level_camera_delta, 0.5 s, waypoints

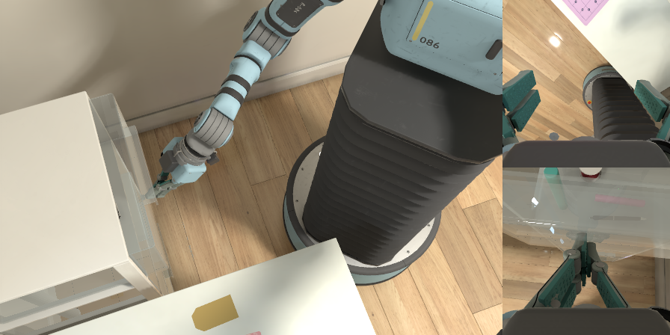R -202 1104 411, -58 77 -27, -41 0 91, 0. L 318 897 3, 0 100 0, -90 0 44, 120. Camera 1223, 0 92 39, 100 0 0

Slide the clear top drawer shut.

R455500482498511503501 L499500500500500500500
